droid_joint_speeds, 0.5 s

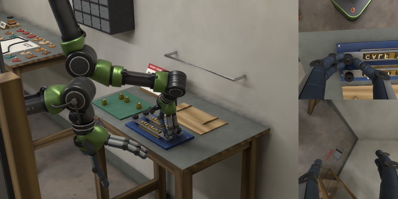R joints 2 -31 135 0 -102 0, 362 -230 229, 67 -2 -74, 74 -2 67, 126, tips 0 -75 146, 12 74 147, -12 74 147. L joints 4 6 74 -34 -101 -60, 449 306 49, -1 -1 -100, -56 83 0, 19, tips 0 21 144, 12 -18 147, -12 -14 145. Torso joints 825. Base. Camera 548 -1250 888, -10 91 -41, 100 9 -4

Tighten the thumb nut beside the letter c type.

[0.00, 0.00, 0.00, 0.00, 0.00, 0.00, 0.00, 0.000, 0.000, 0.000, 0.000, 0.000, 0.000, 0.000, 0.000, 0.000, 0.00, 0.00, -0.01, 0.00, 0.00, 0.00, 0.78, 0.000, 0.002, 0.000, 0.000, -0.008, 0.000, 0.000, -0.012, 0.001, 0.000, 0.000, 0.000, 0.000]
